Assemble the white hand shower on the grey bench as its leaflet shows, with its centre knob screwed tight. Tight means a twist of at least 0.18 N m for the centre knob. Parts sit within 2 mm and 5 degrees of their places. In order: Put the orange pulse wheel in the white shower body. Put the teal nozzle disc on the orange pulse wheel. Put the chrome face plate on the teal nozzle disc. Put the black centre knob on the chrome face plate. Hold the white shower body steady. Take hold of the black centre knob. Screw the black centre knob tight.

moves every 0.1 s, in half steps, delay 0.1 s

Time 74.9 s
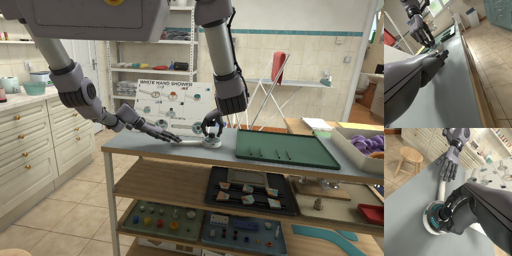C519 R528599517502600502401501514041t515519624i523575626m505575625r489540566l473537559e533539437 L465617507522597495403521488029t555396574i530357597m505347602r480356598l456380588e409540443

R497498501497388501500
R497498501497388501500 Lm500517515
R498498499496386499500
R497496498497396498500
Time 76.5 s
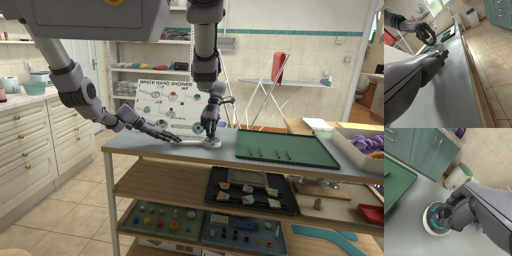C519 R527599517500600501465501406026t515526625i522566626m505567626r489540566l473537559e513520471 L465617507522597495403521488029t555396574i530357597m505347602r480356598l456380588e409540443

Rt501517495i499490497m500491496r500500498l500500499
Rt503529489i499484495m500486494r500500497l500500497
R500500500500508500500t503531487i499484494m500485493r500500497
R500500500500530500500t503531488i499483494m500484493r500500497l500500498
R498500499500558500500r500500497l500500498 Lm500516515
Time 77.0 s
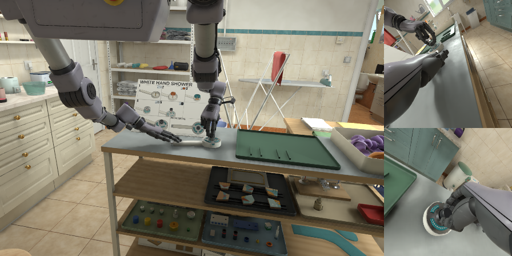C519 R527599517500600501462501408021t515528624i522564625m505565625r489540562l473537556e513520471 L465617507522597495403521488029t555396574i530357597m505347602r480356598l456380588e409540443

R499500497500588500500t504529489i499484495m500485494l500500498
R499500497500604500500t504526491i499486496m500486495r500501497l500500498
R499500497502612501500t504524492i499487496m500487495l500501498
R499500497501612503500t504522493i499488496m500488495r500501497l500501498
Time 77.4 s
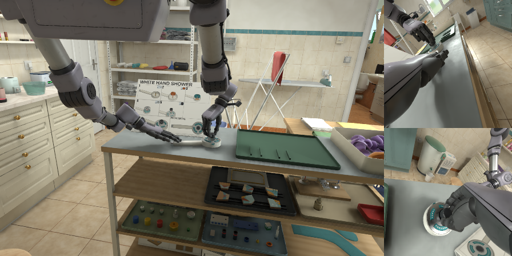C519 R527599517501600501415501447022t514528624i522564626m505565625r488541559l473537554e521528462 L465617507522597495403521488029t555396574i530357597m505346602r480356598l456380588e409540443

R501502496501612503500t504520494m500489496r500501498l500501498 Ll500501501
R501502498502612501500t504519495i499489497 Ll500498497
R501500498502614501500t504518495i499489497m500490496r500501499l500501499
R501500498502614501500t503517495i499489497
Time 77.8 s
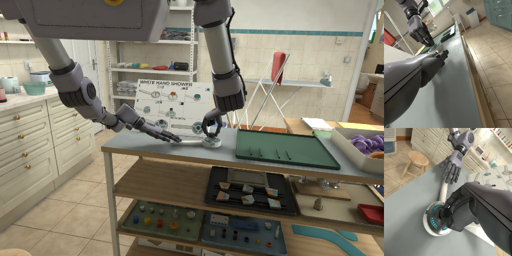C519 R527599517501600500403501523022t515528624i522565626m505565626r488542556l473539552e532538440 L465617507522597495403521488029t555396574i530357597m505346602r480356598l456381589e409540443

R501502498502614501500t502516495l500501499
R501502498503612499500l500501499
R501502498503612499500t501517495 Lm500517515
R501500498501612498500t501519494i499487496m500489496
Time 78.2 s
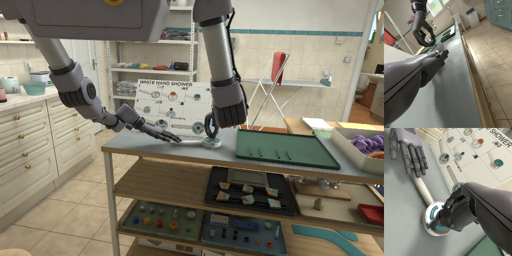C519 R527599517500600499448501586022t516528624i522565626m505565625r488543556l472540551e529545421 L465617507522597495403521488029t555396574i530357597m505346602r480356598l456380588e409540443

R501500498501612498500t501520494
R500502500501612498500
R502502501499610497500
R502500501499612497500
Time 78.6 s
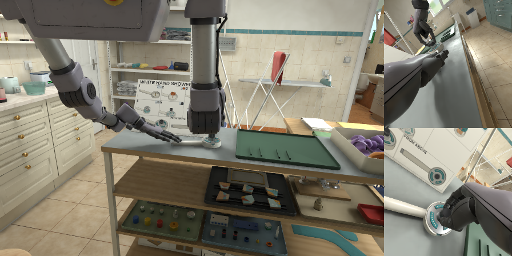C519 R527599517499600499525501597022t516527624i522565626m505564625r488543556l472540550e511548414 L465617507522597495403521488029t555396574i530357597m505347602r480356598l456380588e409540443

R502500501499612497500
R501502498499612497500t501520494i499489497m500491497
R501502498499612497500
R500502500498614499500
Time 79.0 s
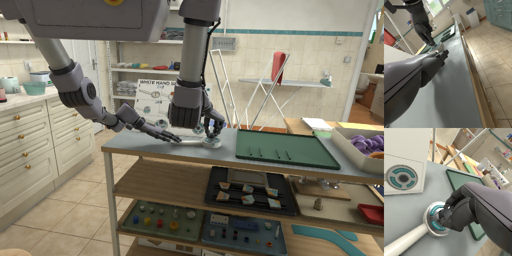C519 R527599517499600500586501551022t515527624i522564626m505564625r488543556l472540550e497547422 L465617507522597495403521488029t555396574i530357597m505347602r480356598l456380588e409540443

R501502498497612501500t503518495i499491497m500492497
R501502498496612499500
R501502498496612499500t503517495i499492497m500492497
R501500498497612501500 Lm500516515
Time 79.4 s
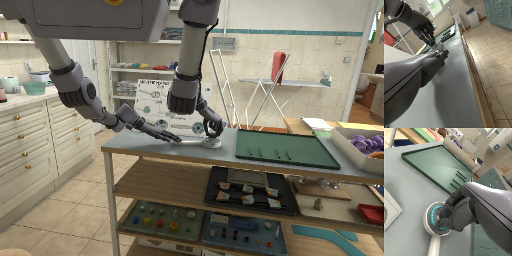C519 R527599518499600501597501474022t515527624i522564625m505565625r488543556l472540550e494541440 L465617507522597495403521488029t555396574i530357597m505347602r480356598l456380588e409540443

R501500496499614502500t503518495i499491498 Ll500501501
R501500496496606502500t503521494i499490497m500491496 Ll500498497
R499500497496586502500t503521493i499489497m500490496
R499500497498562503500m500491496
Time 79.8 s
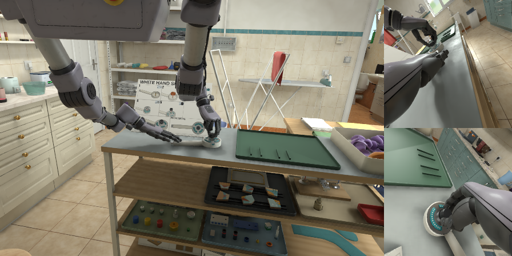C519 R527599518500600501553501415022t515527624i522564626m505565625r488543556l472540550e499531460 L465617507522597495403521488029t555396574i530357597m505347602r480356598l456381589e409540443

R499500497498532503500t503521494
R499500497t503520494
R499500497499502502500
hold
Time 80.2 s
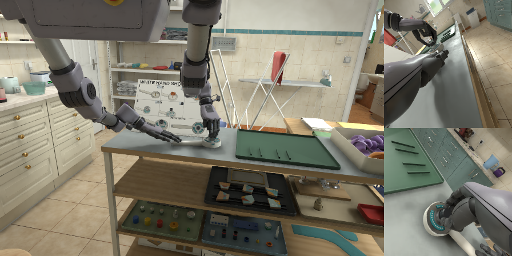C519 R527599517499600500534500406022t515527624i522564626m505565625r488543556l472540550e503525467 L465617507522597495403521488029t555396574i530357597m505347602r480356598l456380588e409540443

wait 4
R498502499
hold
hold
hold
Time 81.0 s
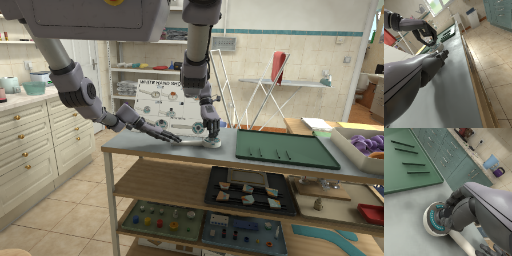C519 R527599517499600500534500406022t515527624i522564626m505565625r488543556l472540550e503526467 L465617507522597495403521488029t555396574i530357597m505347602r480356598l456380588e409540443

R499500497500498500500t502512497i499493498m500494498
Rt500502500i500499500m500499500
R499502497500496500500t500499500i500501500m500501500
R498502499500492500500
R498502499500476500500i500501500m500501500
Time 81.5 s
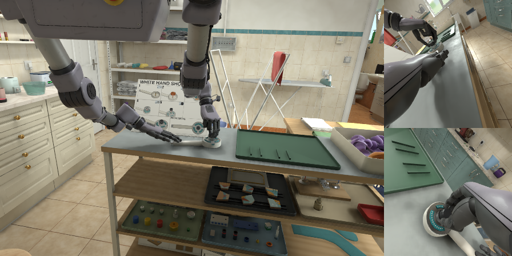C519 R528599517499600500536501407025t515525625i522565626m505566626r488543556l472540550e503526466 L465617507522597495403521488029t555396574i530357597m505347602r480356598l456380588e409540443

R498500499500454500500t500500499i500501500m500501500
R498500499500426500500t500496500i500504500m500504500 Ll500501501
R497502498501402498500t500492500i501508500m500508500r500498504l500499504 Ll500498497
R497502498499392497500r500497506l501497505
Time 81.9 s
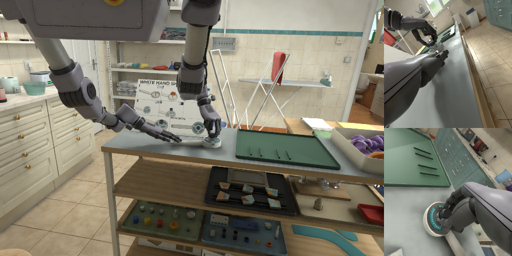C519 R528599517499600500563501422028t515524624i522567626m505568626r488543556l472540550e499531460 L465617507522597495403521488029t555396574i530357597m505347602r480356598l456380589e409540443

R497502498499390497500t500498500m500504500r500498507l501498506
R498500499501388498500r500499506l500499505
R498500496503388499500r500500504 Lm500517514
R498500496503386499500l500500502
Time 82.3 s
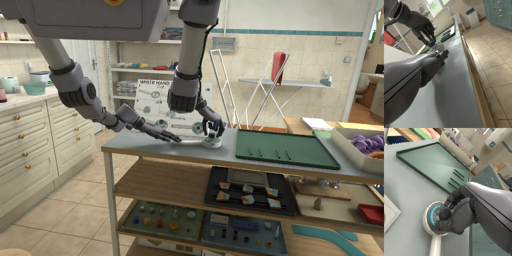C519 R527599518499600499599500487041t515519624i523574626m505575626r489540564l473538557e494542440 L465617507522597495403521488029t555396574i530357597m505347602r480356598l456380588e409540443

R498502499501386498500
R498500499503390499500
R499500497502386501500
R499500497502386501500 Lm500516515
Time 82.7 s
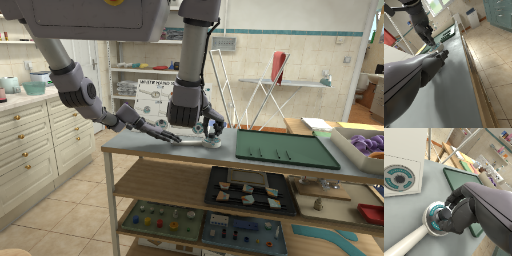C519 R527599517500600499579500562040t515519624i523574626m505575626r489540566l473538559e497547421 L465617507522597495403521488029t555396574i530357597m505347602r480356598l456380588e409540443

R500500500502386501500
R498500499502386501500
R499498497501386503500 Lm500517516
R498498499501388503500
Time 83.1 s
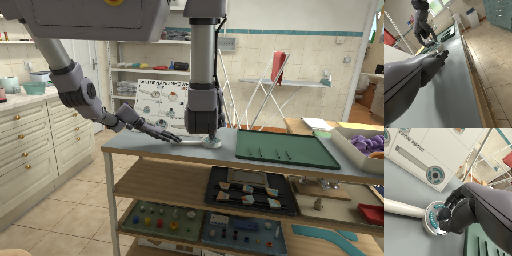C519 R527599517501600499510501599040t515519624i523574626m505575626r489540566l473538559e512548413 L465617507522597495403521488029t555396574i530357597m505347602r480356598l456380588e409540443

R500498500502386504500
R500498500499388504500
R501498498498388503500
R500498500499388504500
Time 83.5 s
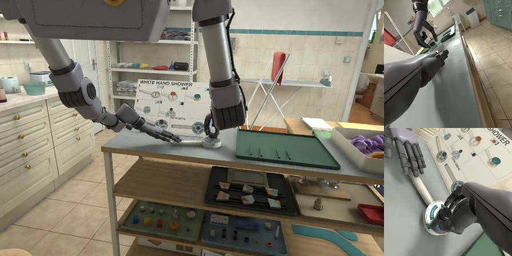C519 R527599517502600500437501578040t515519624i523574626m505575626r489540566l473538559e530545420 L465617507522597495403521488029t555396574i530357597m505347602r480356598l456380588e409540443

R500498500499386504500 Lm500516515l500501501
R500498500498386503500 Ll500498497
R499498502499388502500
R497498501497388501500 Lm500516514
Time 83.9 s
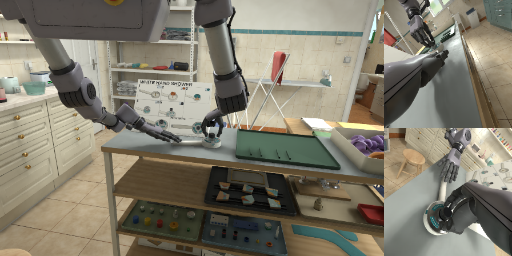C519 R528599517501600501400501509040t515519624i523574626m505575626r489540566l473538559e532538441 L465617507522597495403521488029t555396574i530357597m505347602r480356598l457381590e409540443

R497498501497386501500
R497496501497386501500
R498498499498390499500
R497498498497406498500
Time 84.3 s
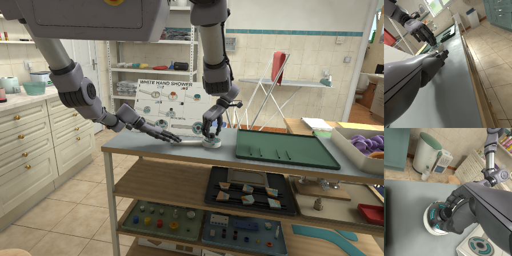C519 R528599517499600501423500436040t515519624i523574626m505575626r489540566l473538559e522527463 L465617507522597495403521488029t555396574i530357597m505347602r480356598l456380588e409540443

R497498498497430498500
R497498501498458499500
hold
R499500497
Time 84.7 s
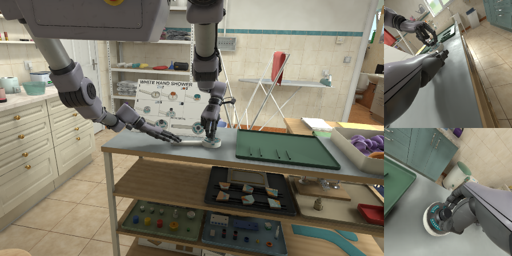C519 R527599517499600500465500406040t515519624i523574626m505575626r489540566l473538559e513519472 L465617507522597495403521488029t555396574i530357597m505347602r480356598l456380588e409540443

R499500497498500499500
hold
hold
Rt500502500i500496500m500498500
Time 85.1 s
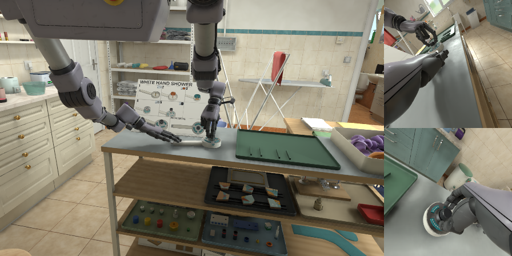C519 R528599517500600500466500406040t515519624i523574626m505575626r489540566l473538559e513519473 L465617507522597495403521488029t555396574i530357597m505347602r480356598l456380588e409540443

Rt500505500i499493500m500494500
R498500499t500508500i499493500m500491500
Rt500510500i499493499m500494499
Rt500504500i500495499m500494499 Lm500515514
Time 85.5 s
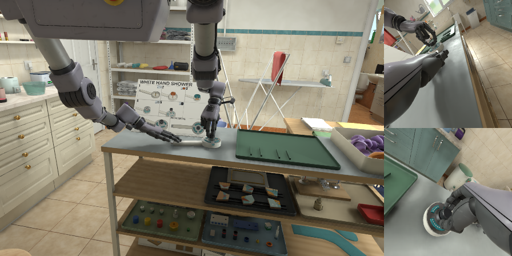C519 R528599517500600500466500406029t515524624i522568626m505569626r489540566l473538559e513519473 L465617507522597495403521488029t555396574i530357597m505347602r480356598l456380588e409540443

Rt500504499i500495499m500496499 Ll500501501
Rt502518494i499490497m500491497r500500498l500500498 Ll500498497
Rt503531488i499484495m500486494r500500497
R498500499500504500500t504535485i499482493m500484492r500500497l500500497
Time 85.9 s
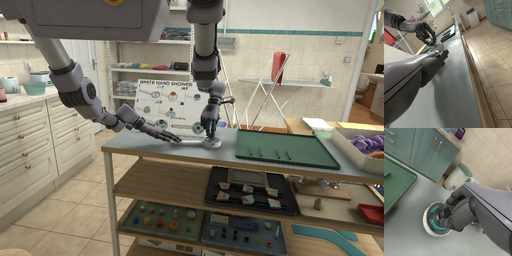C519 R527599517500600500466500406023t515527624i522565625m505566625r489540565l473538559e513519473 L465617507522597495403521488029t555396574i530357597m505347602r480356598l457381590e409540443

R498500499500524500500i498481493m500482492r500500497
R498500499500550500500t504533486r500500497l500500498 Lm500515515
R499502497500578500500t504532487i499482494m500483493r500500497l500500498
R499502497502600501500t503529489i499484495m500485494r500501497l500500498
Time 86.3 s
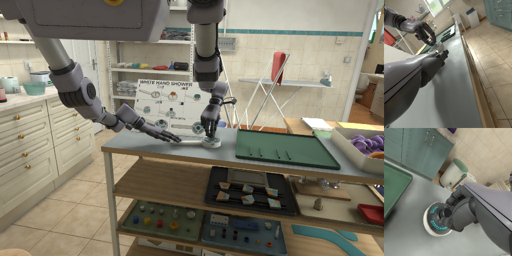C519 R527599517500600500451500413021t515529624i522564625m505565625r489540561l473538556e515521471 L465617507522597495403521488029t555396574i530357597m505346602r480356598l456380588e409540443

R499502497502610501500t503527490i499486496m500486495r500501497l500501498 Lm500516515
R499502497502612501500t503524491i499487496m500487495l500501498 Lm500517515
R499502497502614501500t504522492i499488496m500488495r500501498l500501498
R499502497501612503500t504520494m500489496 Lm500516514
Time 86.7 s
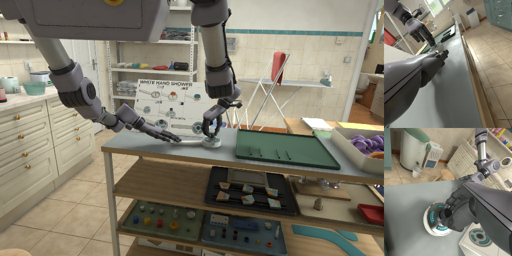C519 R527599517501600500405501469021t514529624i522564626m505566625r488541557l473538553e527532454 L465617507522597495403521488029t555396574i530357597m505347603r480356598l456380588e409540443

R501502498501612503500t503519494i499489497r500501499l500501499 Lm500515513
R501502498502612501500r500501499
R501502498503612499500l500501499
R501502498503612499500 L496510495m500515514
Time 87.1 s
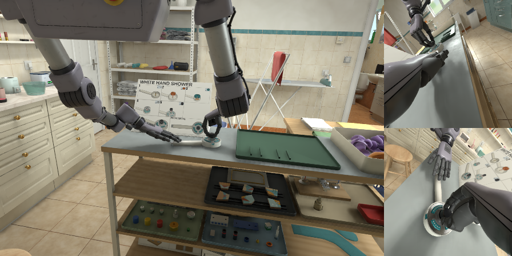C519 R527599517500600499411500546022t515529624i522565626m505566625r488542556l472539551e533541431 L465617507522597495403521488029t555396574i530357597m505347602r480356598l456380588e409540443

R501502498501612498500t503521493i499486495m500488495
R504502498501614498500m500487495 L496512495
R503502499501612498500t502522493
R503502499502612497500t502525491i499485495m500487495
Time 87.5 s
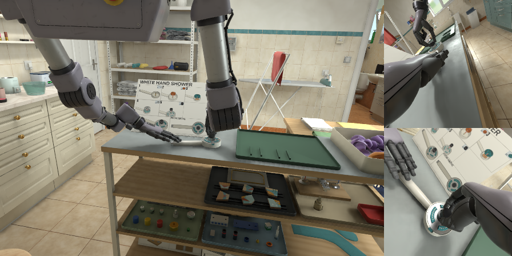C519 R526599517499600499470500595022t516528624i522565625m505565625r488543555l472540551e523547415 L465617507522598495403521488030t555396574i530357597m505346601r480356598l456380588e409540443

R502500501501612496500t501526491
R503500499499614497500
R502500501499614497500 Ll500501501
R502502501499612497500t502525491i499487496m500489495 Ll500498497
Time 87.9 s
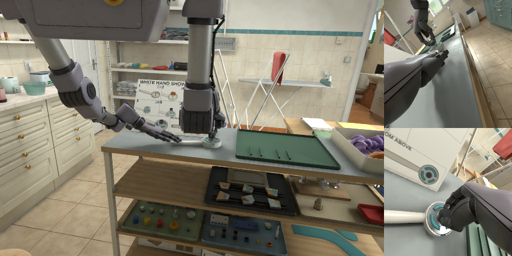C519 R527599517499600500547501588022t516528624i522564625m505564625r488543555l472540551e504548415 L465617507521598495403521488030t555396574i530357597m505346601r480356598l456380588e409540443

R502502501499610497500t502524492i499488497m500489496
R503502499498612499500t502523492i499489496m500490496
R501502498498612499500t502522493i499490497 Lm500516515
R501502498498614499500t502521493m500491496
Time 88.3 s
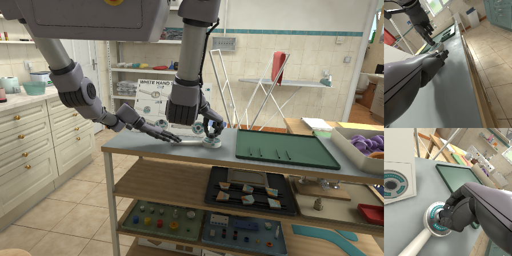C519 R527599517500600501596500529022t515527624i522563625m505565625r488543555l472540551e494545428 L465617507521598495403521488030t555396574i530357597m505346601r480356598l456380589e409540443

R501502498497612501500i499491497
R501502498497614501500
R501502498496612502500t504523493i499489497m500489496
R499500497498608503500t505525491i499488496m500487495 Lm500516515
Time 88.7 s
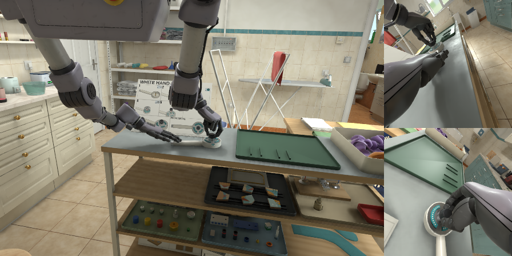C519 R527599517501600501587500451022t513528624i522563625m505565625r488543555l472540551e495537449 L465617507522598495403521488029t555396574i530357597m505346602r480356598l456380588e409540443

R498500496498592503500t505526491i499487496
R498500496498572503500
R498500499498542503500
hold
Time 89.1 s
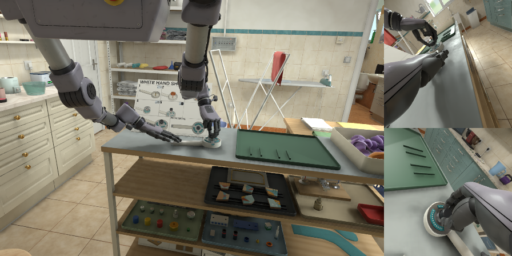C519 R528599517501600500540500409022t515528624i522564625m505565625r488543555l472540551e502527465 L465617507522597495403521488029t555396574i530357597m505347602r480356598l456380588e409540443

hold
Rt503524492i499487496m500488496
R497502498500500500500t502518495i499490497m500491497
Rt501506499i500497499m500497499 L496512495
R498502499500498500500t500499500i500501500m500500499
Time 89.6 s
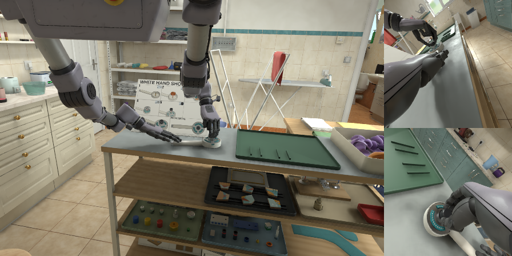C519 R528599517500600500534500406022t515528624i522564625m505565625r488543555l472540551e503525467 L465617507522597495403521488029t555396574i530357597m505347602r480356598l456380588e409540443

R498502499500494500500m500501500 Ll500501501
R498502499500490500500m500501500 Ll500498497
R499502497500476500500t500500499i500501500m500501500
R498500499500456500500t500497500i500503500m500503500
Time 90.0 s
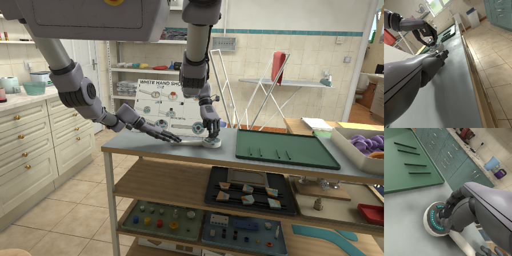C519 R527599517500600500538500407026t515526624i522566626m505567625r488543555l472540551e502526466 L465617507522597495403521488029t555396574i530357597m505347602r480356598l457381590e409540443

R497502498500428500500t500493500i501508500m500507500r500499503l500499502
R496502499500404500500i501508500m500507500r500499505l501498505
R499502497500390500500m500504500r500499505l501498505
R498500499500386500500r500499506l500499505
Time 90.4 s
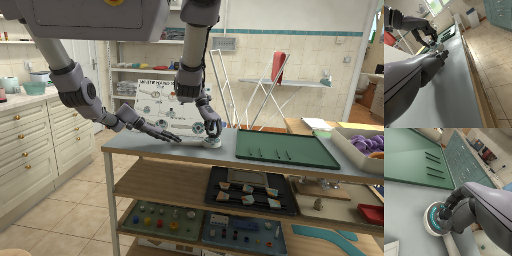C519 R527599518500600500575500434038t515520624i523573626m505574625r488542558l473539553e497534456 L465617507522597495403521488029t555396574i530357597m505347602r480356598l456380588e409540443

R499500497501388498500r500499505l500500504
R497502498503386499500r500499504
R499502497503388499500
R501500498503386499500
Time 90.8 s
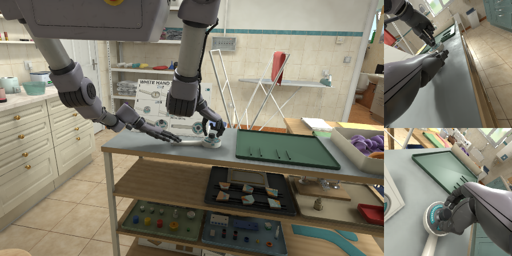C519 R527599517499600499600501507041t515519624i523575626m505575625r489540565l473538559e494543435 L465617507522597495403521488029t555396574i530357597m505346602r480356598l456380588e409540443

R499500497503386499500r500500501
R499500497502390501500
R498500499502386501500
R500500500502386501500
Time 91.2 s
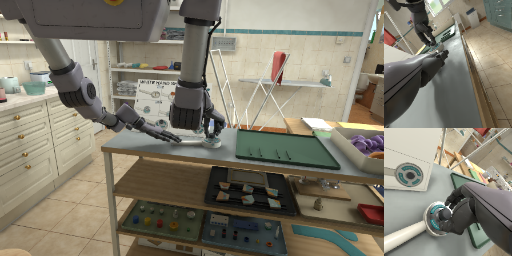C519 R527599517500600499565501576041t515519624i523575626m505575625r489540566l473538559e500548418 L465617507522597495403521488029t555396574i530357597m505346602r480356598l456380588e409540443

R500500500502388501500 Lm500516515
R501500498501388503500
R501498498501386503500
R500498500501386503500
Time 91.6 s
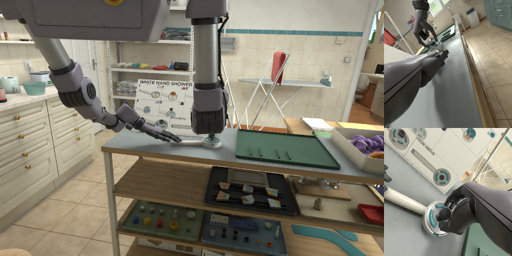C519 R527599517502600499492501600041t515519624i523575626m505575625r489540566l473538559e516548414 L465617507522597495403521488029t555396574i530357597m505346602r480356598l456380588e409540443

R500498500499388504500 Ll500501501
R500500500499386504500 Ll500498497
R500498500499388504500
R500498500498388503500
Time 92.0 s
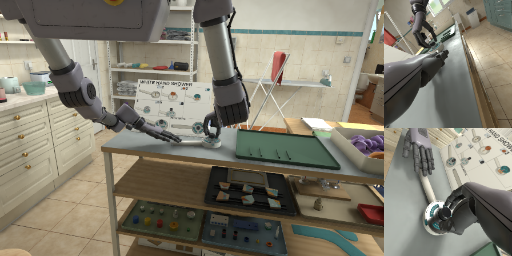C519 R527599517502600500423501564041t515519624i523575626m505575625r489540566l473538559e532543425 L465617507522597495403521488029t555396574i530357597m505347602r480356598l457381590e409540443

R500498500498388503500
R500498500498388503500
R498498499497388501500
R497496501497388501500
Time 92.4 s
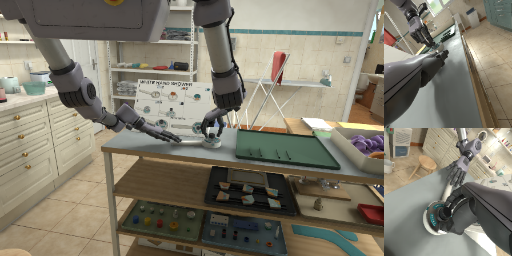C519 R528600517500600501401501489041t515519624i523575626m505575625r489540566l473538559e530535447 L465617507522597495403521488029t555396574i530357597m505347602r480356598l456380588e409540443

R497496501497388501500
R497496501498390499500 Lm500517514
R498498499497408498500
R497498498497428498500
